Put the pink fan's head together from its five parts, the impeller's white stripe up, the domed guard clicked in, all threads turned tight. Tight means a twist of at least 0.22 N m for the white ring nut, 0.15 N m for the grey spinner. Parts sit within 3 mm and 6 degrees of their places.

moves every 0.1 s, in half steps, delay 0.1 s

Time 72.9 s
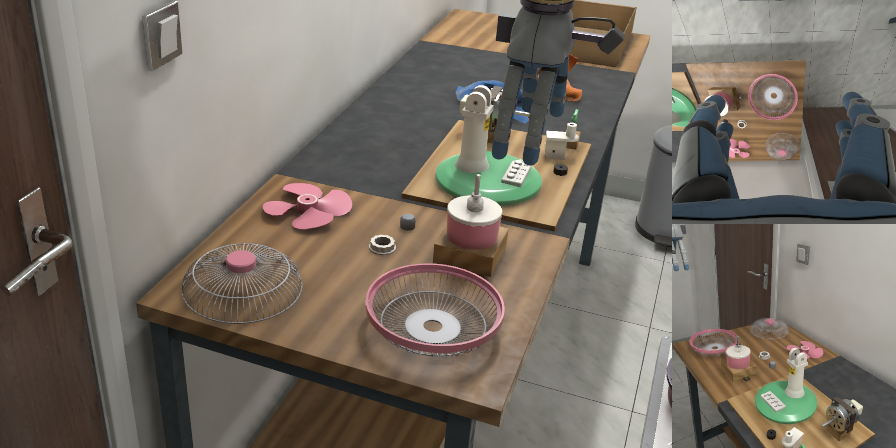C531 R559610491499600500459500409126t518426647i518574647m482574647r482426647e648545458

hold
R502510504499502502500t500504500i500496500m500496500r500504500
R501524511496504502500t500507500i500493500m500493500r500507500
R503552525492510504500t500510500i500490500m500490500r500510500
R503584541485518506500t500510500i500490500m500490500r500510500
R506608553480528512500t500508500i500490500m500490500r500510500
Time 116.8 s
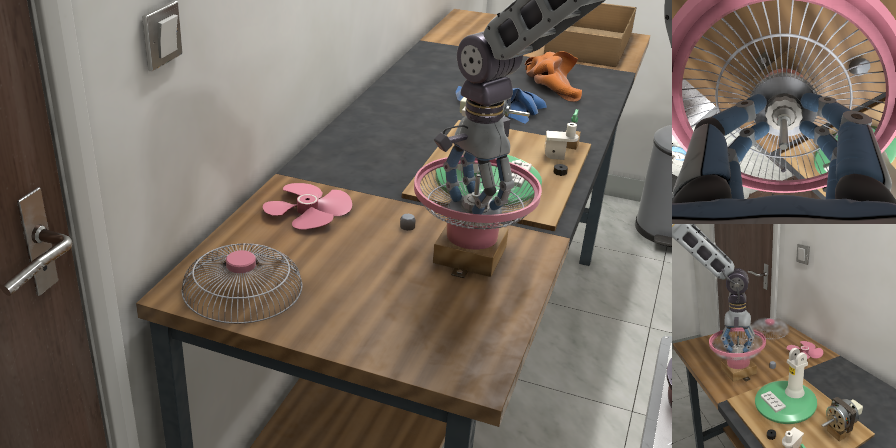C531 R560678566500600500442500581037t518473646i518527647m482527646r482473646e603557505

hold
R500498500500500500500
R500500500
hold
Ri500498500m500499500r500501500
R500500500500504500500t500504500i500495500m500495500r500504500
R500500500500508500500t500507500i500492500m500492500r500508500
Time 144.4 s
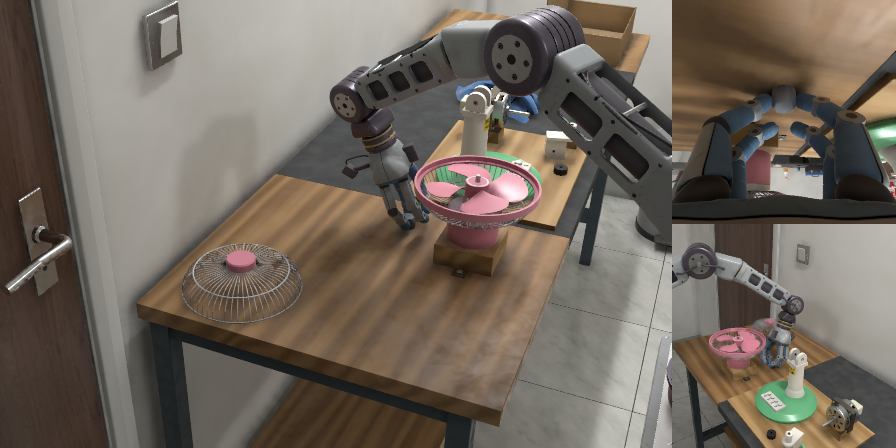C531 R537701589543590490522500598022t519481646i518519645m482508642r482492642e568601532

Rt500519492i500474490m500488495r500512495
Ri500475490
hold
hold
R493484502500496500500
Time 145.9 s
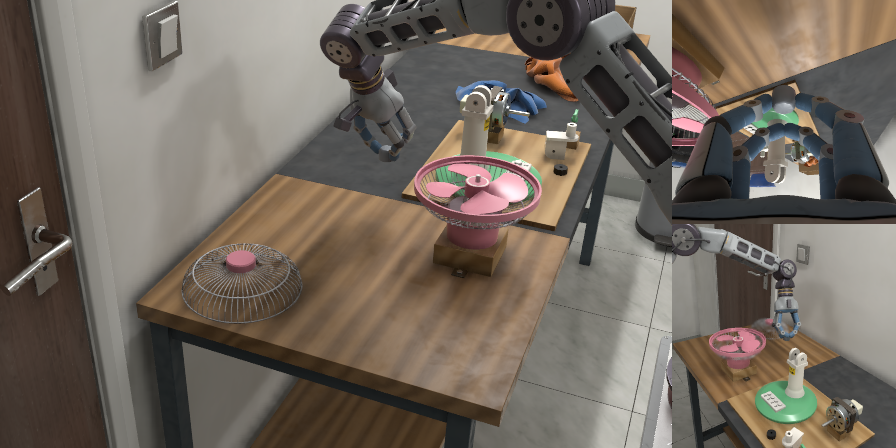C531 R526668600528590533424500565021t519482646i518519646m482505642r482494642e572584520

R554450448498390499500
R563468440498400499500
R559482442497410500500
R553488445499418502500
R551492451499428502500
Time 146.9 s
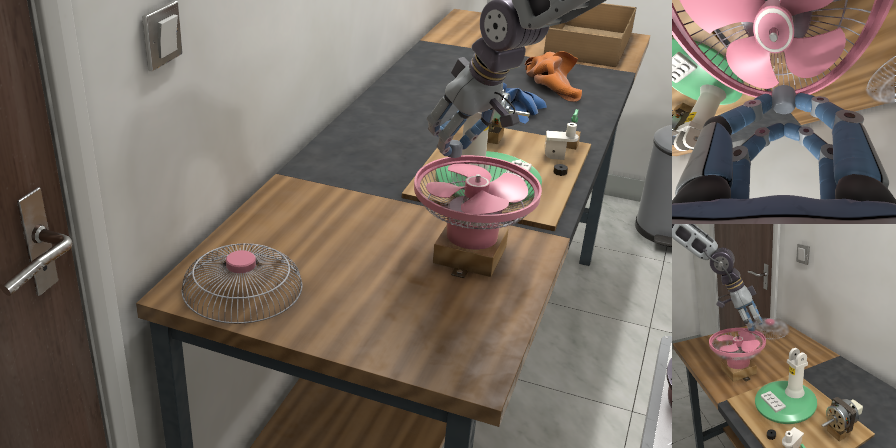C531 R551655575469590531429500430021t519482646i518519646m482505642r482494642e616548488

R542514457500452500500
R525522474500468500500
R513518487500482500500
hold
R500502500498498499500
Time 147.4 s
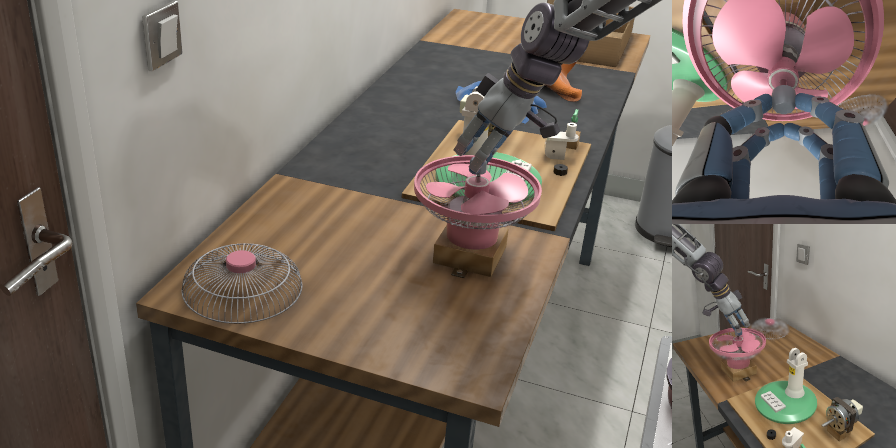C531 R557659568462590523449500414021t519482646i518519646m482505642r482494642e620547486

hold
R500502500
hold
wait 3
R503500500
R506500499
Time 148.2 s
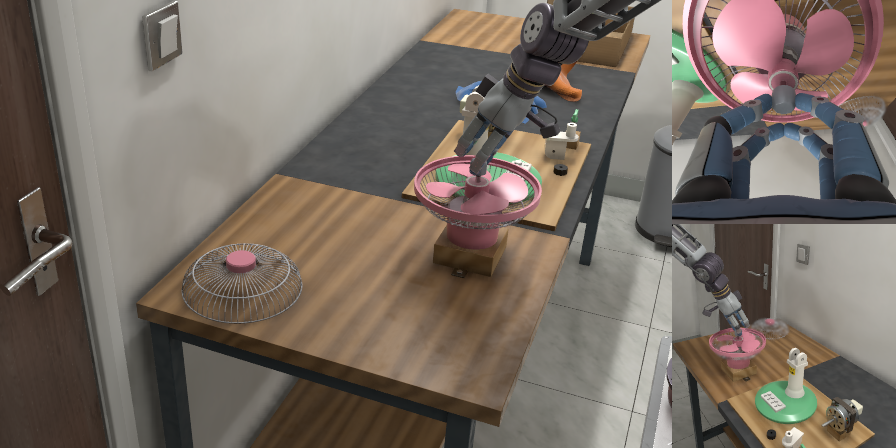C531 R557659568463590522449500414021t519482646i518519646m482505642r482494642e619548487

R503504500
R500510500
R500512500
R501512498
R500512500
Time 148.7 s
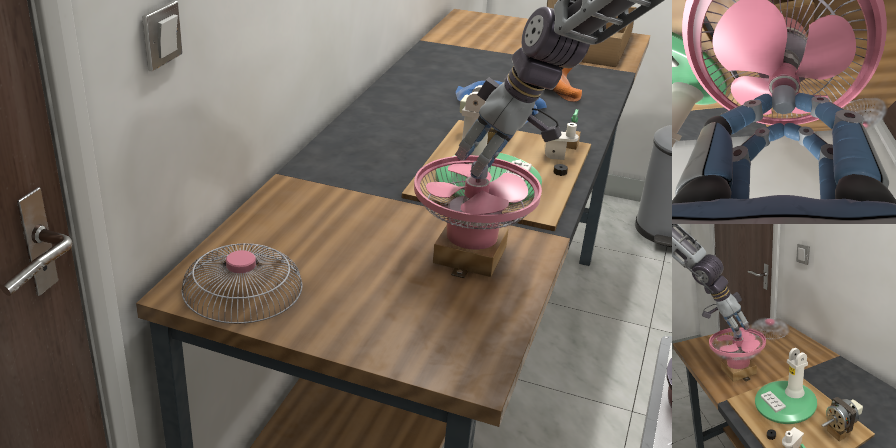C531 R558661568463590522449500414021t519482646i518519646m482505642r482494642e619548488

R500514500
R500512500
R500510500
R500500500t500517493i500473488
hold
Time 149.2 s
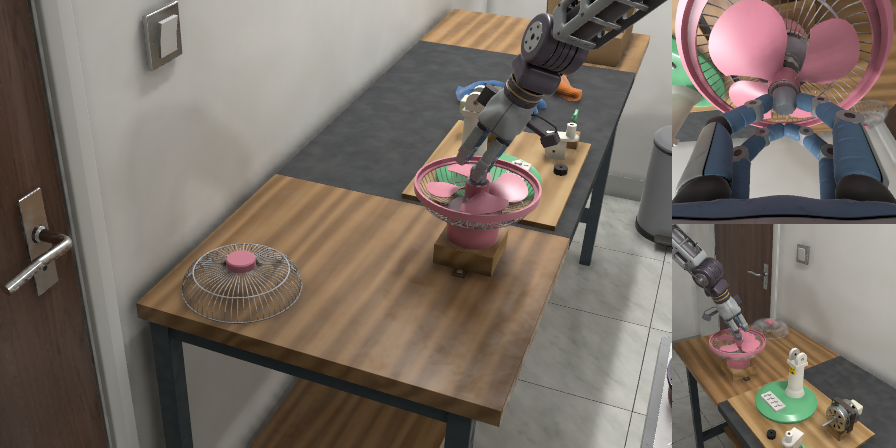C531 R557663568463590522449500414021t518483646i518519646m482505642r482494642e618548489

hold
hold
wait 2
R502500501498522499500
R502502504497542495500
R502502504493554492500
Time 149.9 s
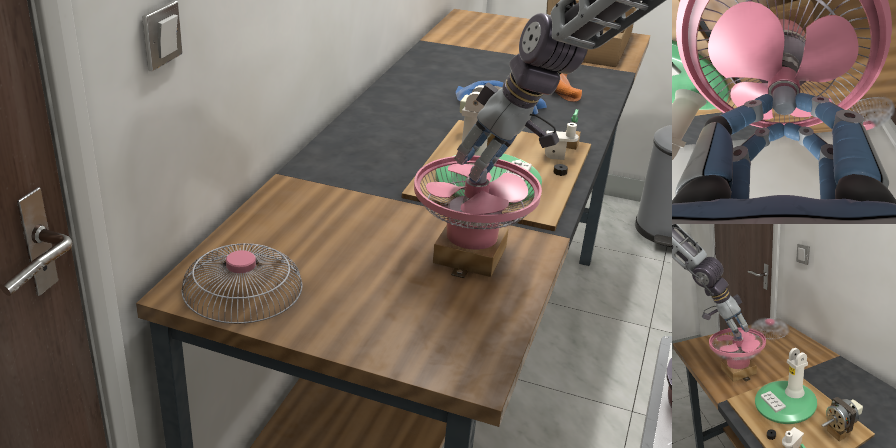C531 R558663568467591526437500422021t518482646i518519646m482505642r482494642e618548488

R503502505490556490500
R503502505487558490500
R503502505487560490500
R505502507482572491500
R507502508476590491500
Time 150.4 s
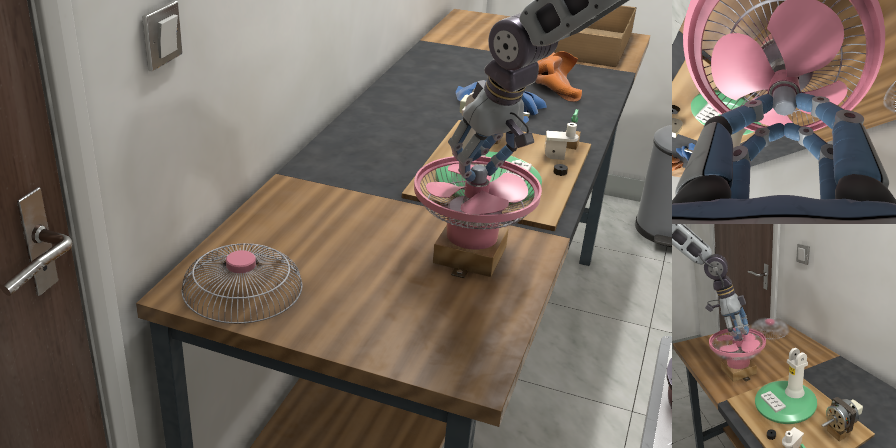C531 R559663569486595528409499458021t518483646i518519646m482505642r482494642e614549489

R511502509471604495500
R512504507470610499500
R515504504472612506500
R516504500476612511500
R514502496484612510500
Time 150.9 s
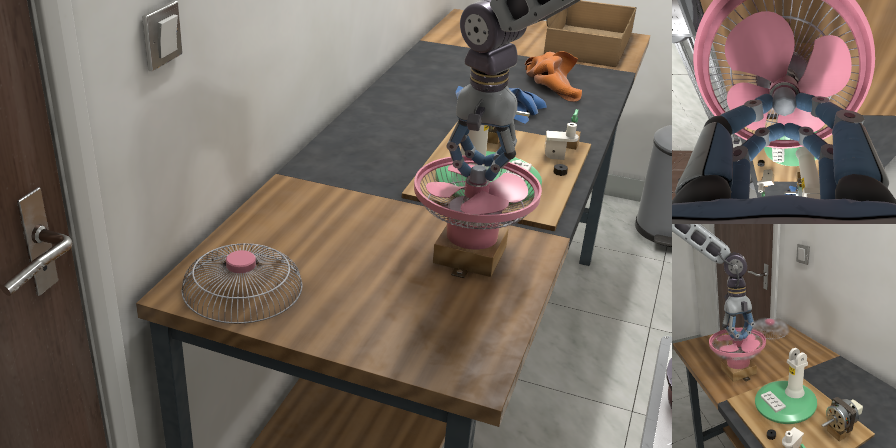C531 R562664569502600504416499555021t519482646i518519646m482505642r482494642e608553499

R512502491492612507500
R509500489499612502500
R508500486500612500500
R504500485500612500500
R501500486502612501500
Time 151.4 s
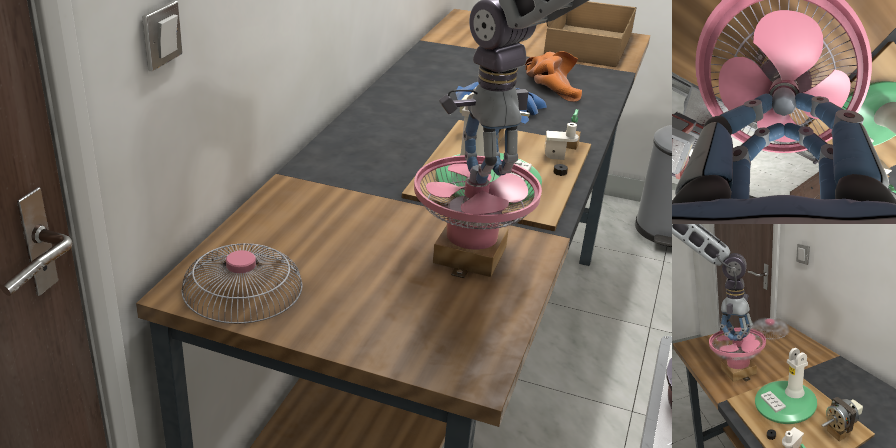C531 R564665566500600500488500599021t519482646i518519646m482505642r482494642e609553499

R498500486502612501500
R496500486500612500500
R493500487500612500500
R489500489500612500500
R487500490502612501500
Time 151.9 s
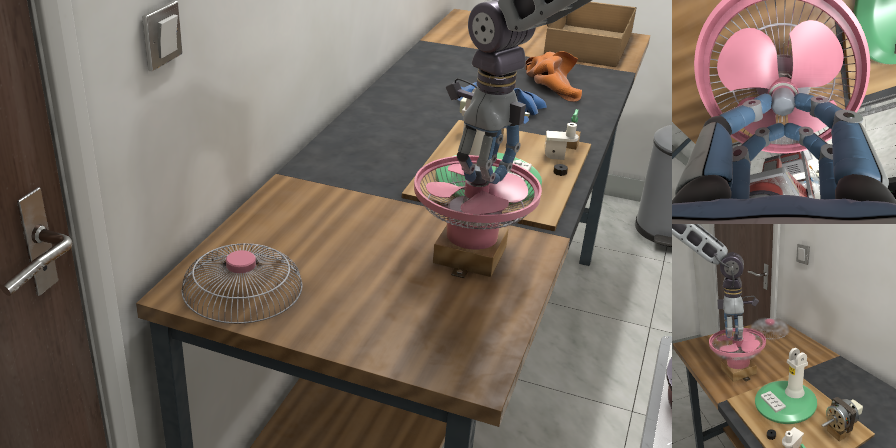C531 R562665563500600500582500558021t519481646i518518646m482505642r482494642e609552497

R487502494502612501500
R485500496502612501500
R484500500500612500500
R485500503500612500500
R485500506500612500500
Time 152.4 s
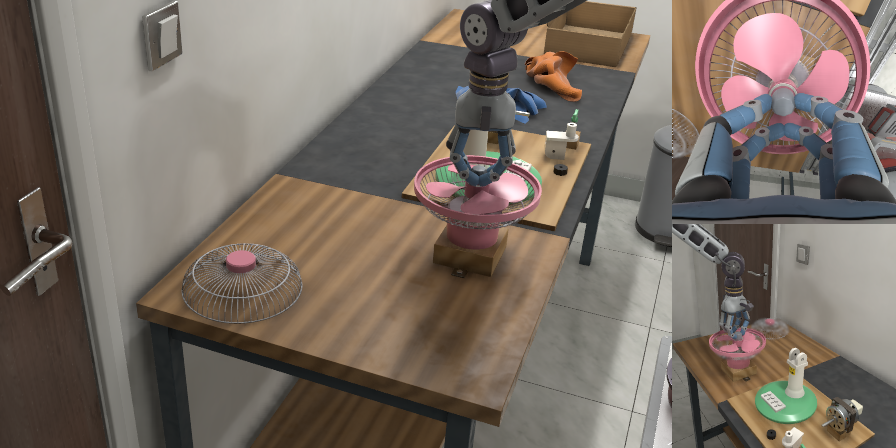C531 R558665562500600500594500465021t518481646i518518646m482505642r482494642e607553497

R488500506500582500500
R495500503500540500500
hold
hold
R500500500500496500500t500517493i500477490m500490495r500511495
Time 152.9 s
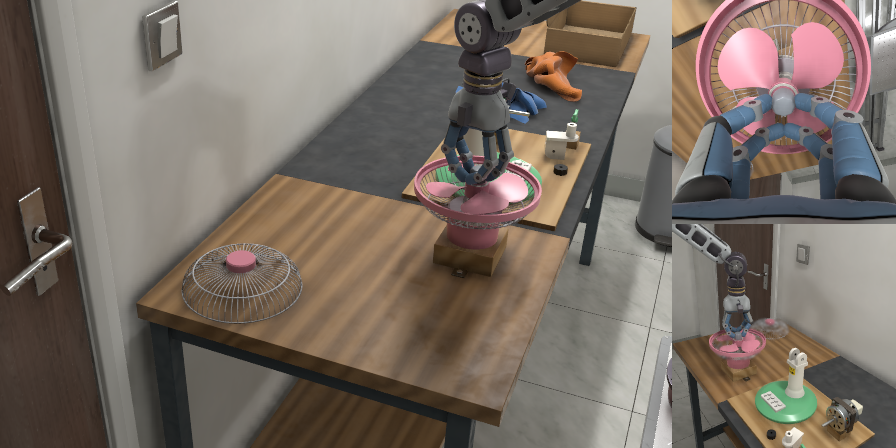C531 R557665563500600500574500433021t518481646i518518646m482505642r482494642e607553498

R500500500500492500500t500508498i500489497m500495498r500505498
R501500498500488500500t500499500i500499500m500500501r500500501
R501500498500480500500i500500499m500501500r500499500
R505502497500462500500i500500499
R507502495500438500500t500499500i500500499m500501499r500499499
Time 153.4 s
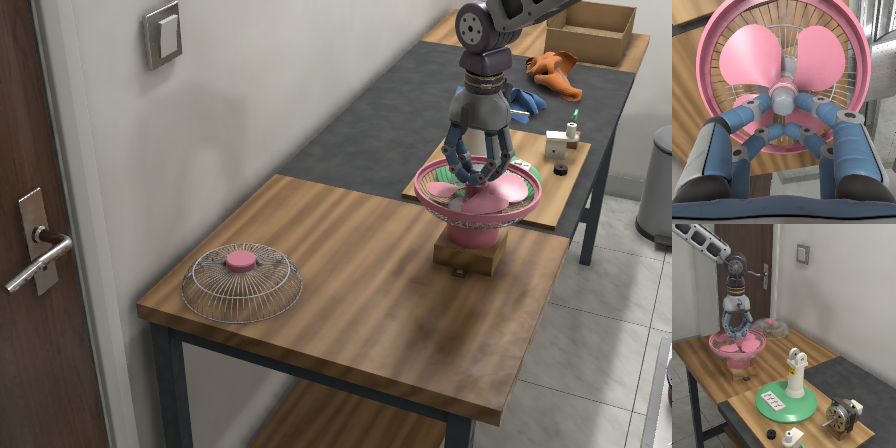C531 R557665563500600500582500442025t518480647i518521646m482507643r482493643e607553498

R512500494500412500500t500498500i500501500m500502500r500498500
R515498497500392500500i500502500m500502500r500498500
R518498499500380500500
R518500504500378500500i500501500m500508502r500493502
R517500508500378500500t500501500i500499500m500510503r500491503
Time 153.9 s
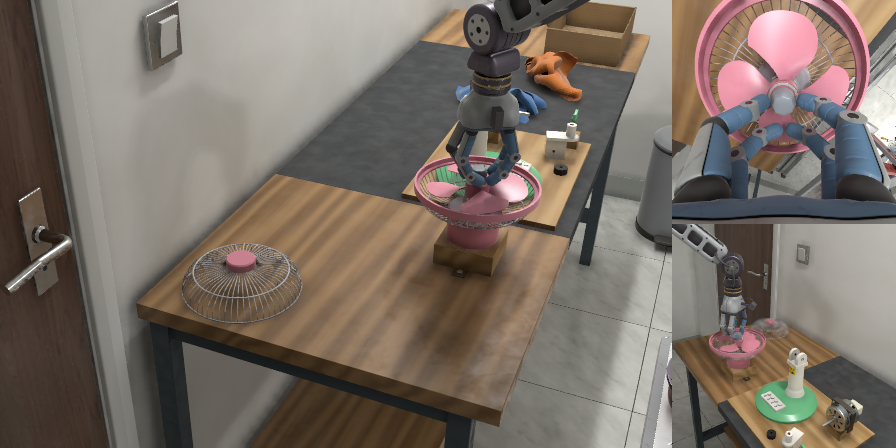C531 R561665562500600500597500524029t518478647i518522646m482509642r482491642e609552496

R515500510499378502500i500499500m500509503r500491503
R513500513499378502500m500506502r500493502
R509500515500378500500
R504500518500378500500
R502500520500378500500
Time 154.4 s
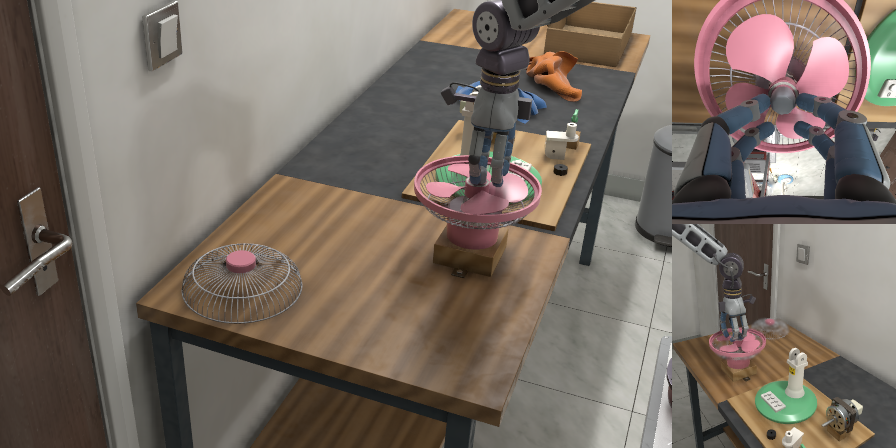C531 R564665565500600500515500599027t518478647i518521646m482520646r482480646e610552498

R498500519500378500500m500501501
R494498518500378500500
R490500515500378500500
R487500513500378500500
R484500510500378500500
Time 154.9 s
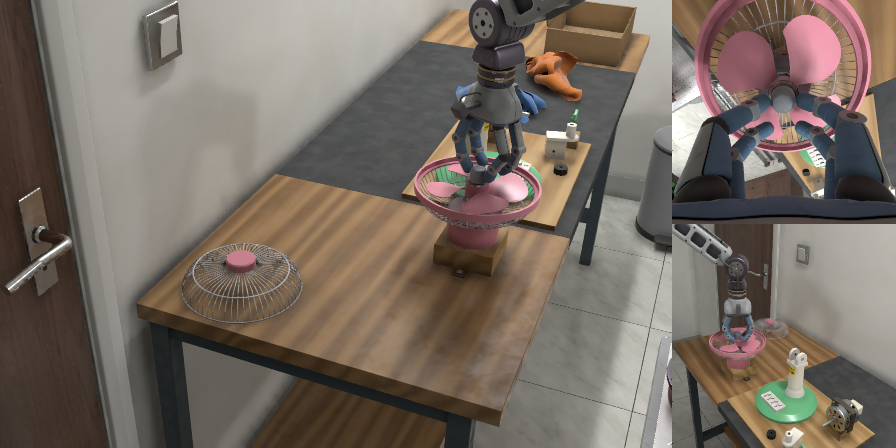C531 R563665569500600500428499569027t518478647i518521646m482521647r482479646e609554500

R482500506498378499500
R483500502498378499500
R482500501500378500500
R482500496500378500500m500501500
R483502492500378500500i500500501
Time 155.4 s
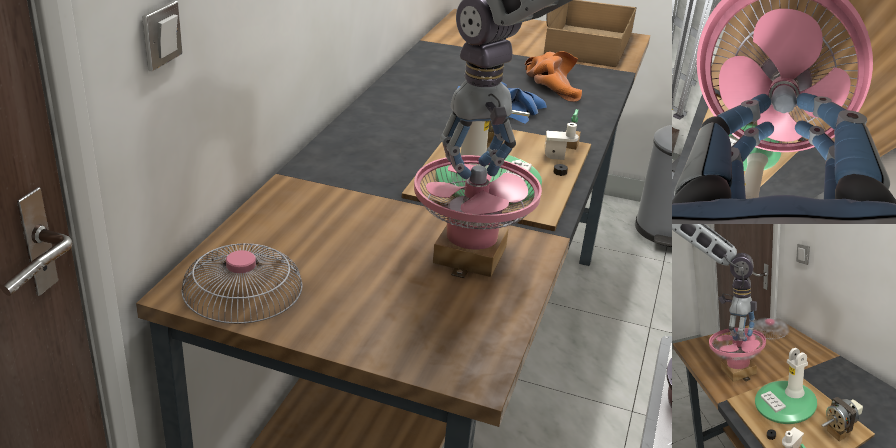C531 R558665570500600500409500460027t518478647i518522646m482521647r482479646e606555502

R487500487499378502500
R490500484499378502500
R492500484500378500500
R494500482500378500500
R499500482500378500500
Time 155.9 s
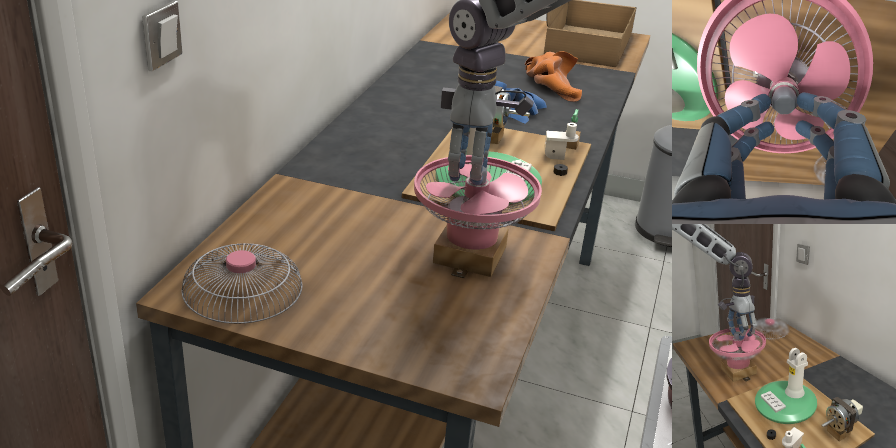C531 R555665567500600500481500402028t518478647i518522647m482522647r482479646e605555501

R504500482500386500500
R503500490500426500500
R501500496498470499500r500499501
R500500500
R500500500500500500500
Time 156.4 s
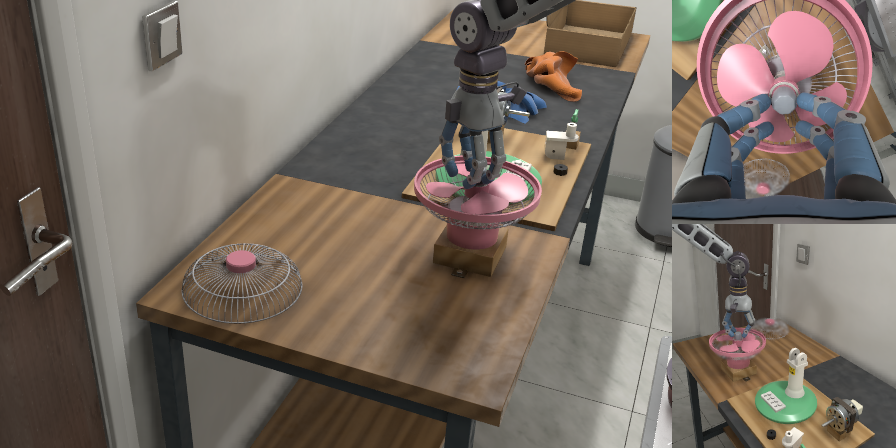C531 R556665564500600500545500411028t518478647i518522647m482522647r482478647e605554499

hold
hold
R502500501500504500500t500502500i500497499m500498500r500502500
R502500501500508500500t500505500i500494499m500495500r500505500
R499500502500512500500t500505500m500495500r500505500
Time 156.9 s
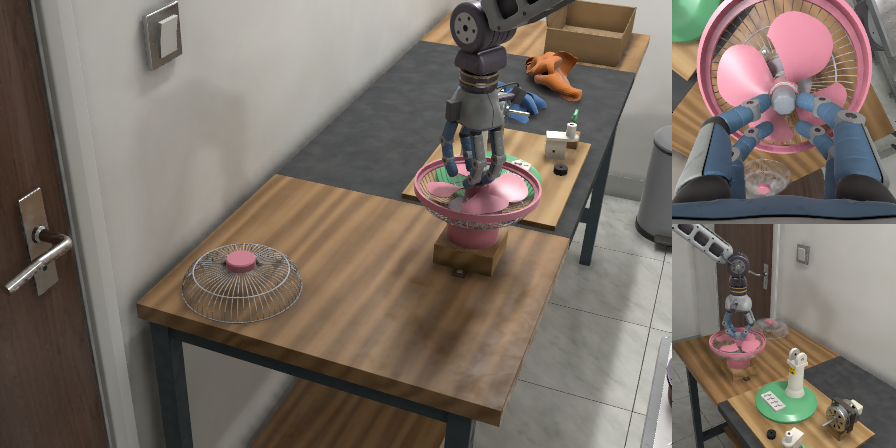C531 R556665564500600500542500409025t518480647i518521647m482520647r482480647e606554499

R498500503500518500500t500500499i500499500m500495500r500506500
R498500506500538500500t500503499i500495499m500497499r500503499
R498500509500560500500t500508497i500488496m500492496r500508496
R499500514500588500500t500512496i500482493m500486494r500513494
R502500517500608500500t500512496i500481493m500487495r500513495
